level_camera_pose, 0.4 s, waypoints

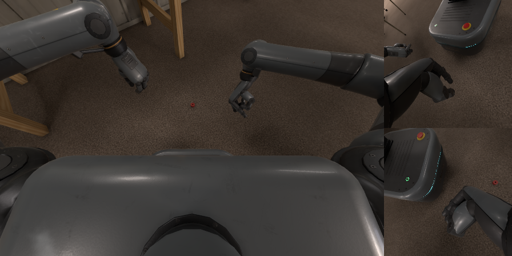R 220 500 258, 49 59 -64, -77 64 1, 0, tips 23 44 80, 24 48 124, 6 44 75, -13 40 66. L -215 419 334, -29 94 17, -81 -34 48, 4, tips 17 -32 124, 25 -61 125, 6 -44 75, -13 -40 67. Base. Head 0 69. Camera 792, 0 93 36, 100 0 0
R555625315549559436423564501000t500500500i500500500m500500500r500500500 L446605333471594517419466548004t500500500i500500500m500500500r500500500 B500500500 E500500

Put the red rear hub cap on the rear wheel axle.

R555631315t501500500 L446611333471594517419466548004i500500499m500500501 E500499
